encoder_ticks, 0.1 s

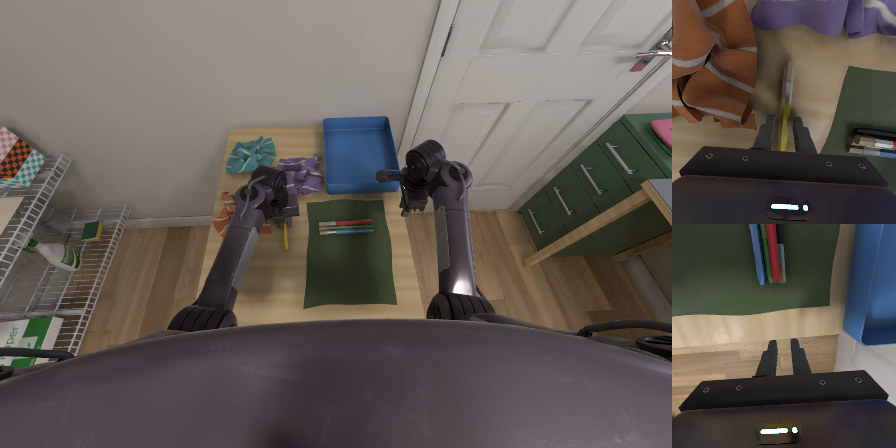R joints 18 -3 10 79 -44 -99 -56, 530 -218 841, 0 0 -100, 100 1 0, 19. L joints 17 -2 -9 70 -15 -87 28, 530 140 778, 0 0 -100, 8 -100 0, 26. Torso joints 807. Base. Camera 122 -3 1500, 49 -2 -87, -4 -100 0
2256,2016,2167,2946,1546,927,1414,19,2244,2028,1949,2844,1882,1057,2365,26,807,0,0,2048

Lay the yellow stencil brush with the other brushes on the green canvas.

2256,2016,2167,2946,1546,927,1414,19,2245,2029,1947,2838,1883,1063,2364,26,807,0,0,2048
